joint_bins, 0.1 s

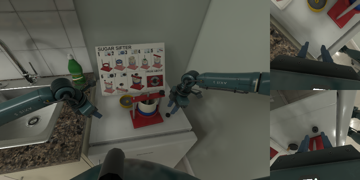R joints 84 54 -108 93 -86 60 128, 472 -269 918, 1 19 -98, -100 4 0, 40. L joints 64 45 -76 109 -112 71 8, 462 121 974, 20 -28 -94, -81 -59 0, 42. Torso joints 493. Base. Head -8 43. Camera 111 -12 1426, 72 -11 -68, -15 -99 0

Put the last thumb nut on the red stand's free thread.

127 127 128 127 127 127 128 93 128 128 128 128 128 128 128 98 128 128 128 128 128 128
